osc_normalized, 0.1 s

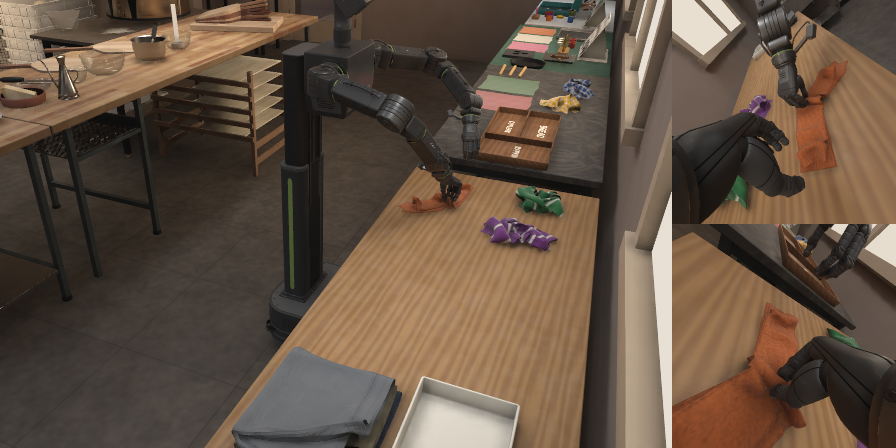R 502 -32 844, 0 0 -100, 46 89 0, 2, tips 13 28 105, 18 43 106, 7 43 106, -11 40 103, -23 40 92. L 510 159 947, 0 0 -100, -35 94 0, 44, tips 13 -11 105, 18 -68 106, 3 -68 106, -11 -68 102, -23 -70 92. Base. Camera 907 -1984 1836, -35 80 -49, 91 41 1

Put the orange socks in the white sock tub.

[0.000, 0.000, 0.062, 0.000, 0.000, 0.000, 1.00, -0.003, -0.002, -0.006, 0.000, -0.002, -0.006, 0.000, 0.000, 0.000, 0.000, 0.000, 0.000, 0.000, 0.000, 0.000, 0.000, 0.000, 0.000, 0.000, 0.000, 0.000, -0.11, 0.000, 0.000, 0.000, 0.000, 0.000, 0.000, 0.000, 0.000, 0.000, 0.000, 0.000, 0.000, 0.000, 0.000, 0.000, 0.000, 0.000, 0.000]
